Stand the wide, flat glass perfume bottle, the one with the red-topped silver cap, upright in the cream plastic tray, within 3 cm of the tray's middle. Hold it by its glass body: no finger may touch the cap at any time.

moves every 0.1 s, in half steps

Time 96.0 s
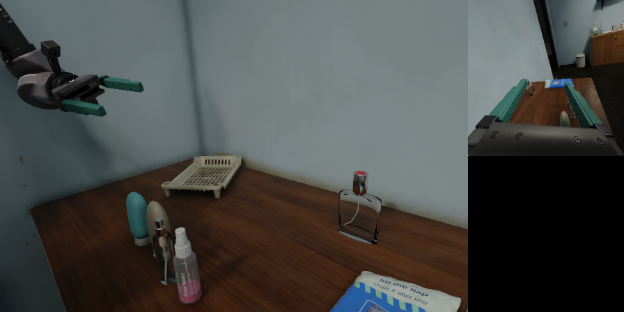C517 R450504371585514450449535422080e370409366

R499498498
R506500500
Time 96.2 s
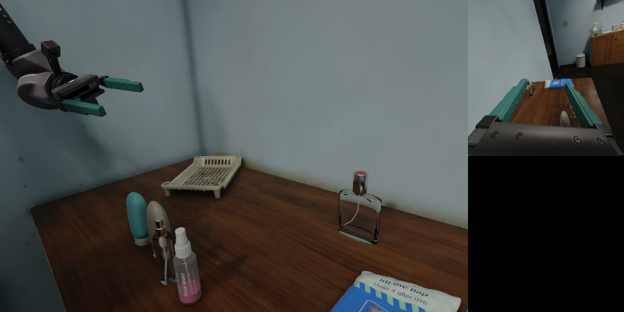C517 R450504371585514450449535422080e370409366

R520502502
R543506504499500502500
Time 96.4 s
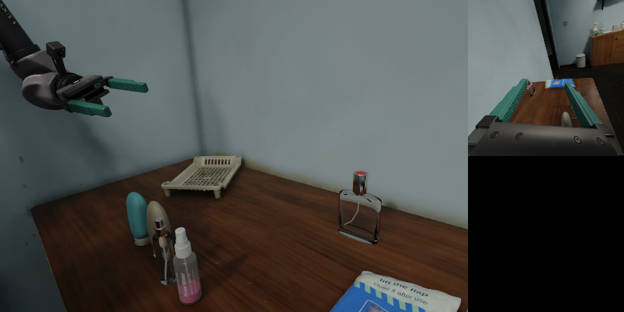C517 R453505371585514450448535422080e371410366

R564512508501502504500
R583516509500504508500
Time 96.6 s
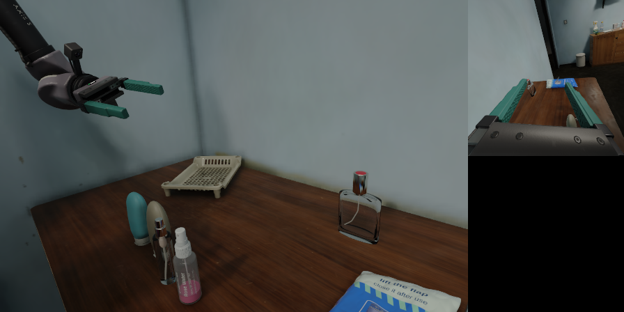C517 R459506372585515449447534422080e375411368

R596520513500504515500
R601524512499504518500
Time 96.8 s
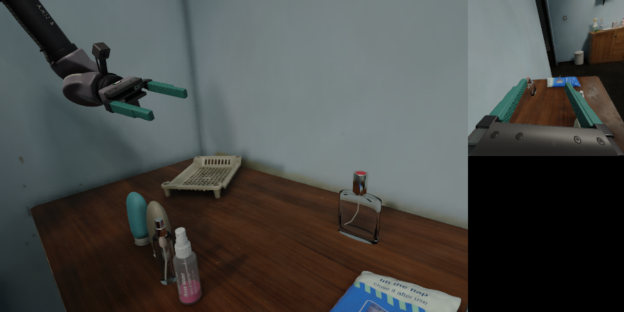C517 R472509374582521447443530423080e383414368

R599526511500504523500
R597526511501504525500
